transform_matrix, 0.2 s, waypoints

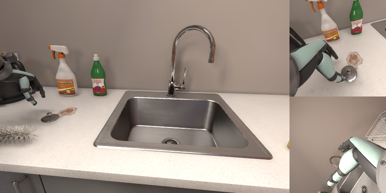R 397 -251 1374, 71 71 -3, 71 -71 -1, 96, tips 15 -12 123, 21 106 124, 4 106 125, -13 107 122. L 664 485 1003, 6 -30 -95, -97 -23 1, 36, tips 15 -12 124, 15 -82 125, 6 -44 75, -10 -40 66. Camera 139 9 1243, 92 10 -38, 11 -99 0
right matrix: 0.026 0.707 0.707 0.397 0.015 -0.707 0.707 -0.251 1.000 -0.008 -0.029 1.374; gripper: 0.096; thumb: 0.015 -0.012 0.123; index: 0.021 0.106 0.124; middle: 0.004 0.106 0.125; ring: -0.013 0.107 0.122
left matrix: 0.223 -0.973 0.065 0.664 -0.925 -0.232 -0.302 0.485 0.309 0.008 -0.951 1.003; gripper: 0.036; thumb: 0.015 -0.012 0.124; index: 0.015 -0.082 0.125; middle: 0.006 -0.044 0.075; ring: -0.010 -0.040 0.066

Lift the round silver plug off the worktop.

right matrix: 0.026 0.707 0.706 0.397 0.016 -0.707 0.707 -0.250 1.000 -0.007 -0.029 1.374
left matrix: 0.164 -0.985 0.049 0.668 -0.937 -0.171 -0.305 0.473 0.309 0.004 -0.951 0.976; gripper: 0.031; thumb: 0.015 -0.015 0.124; index: 0.015 -0.077 0.125; ring: -0.010 -0.040 0.067
